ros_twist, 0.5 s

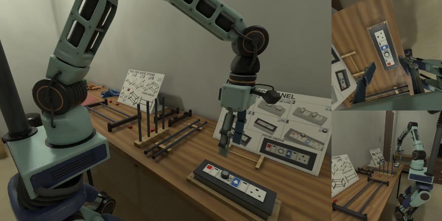R 319 -423 179, 0 -1 -100, -100 8 0, 80. Base. Camera -124 -544 445, 71 61 -36, 65 -76 1

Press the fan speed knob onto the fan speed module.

twist: {linear: {x: 0.000, y: 0.000, z: 0.009}, angular: {x: 0.00, y: 0.00, z: 0.00}}
gripper: {position: 0.080}
cmd_vel: {linear: {x: 0.000, y: 0.000}, angular: {z: 0.000}}
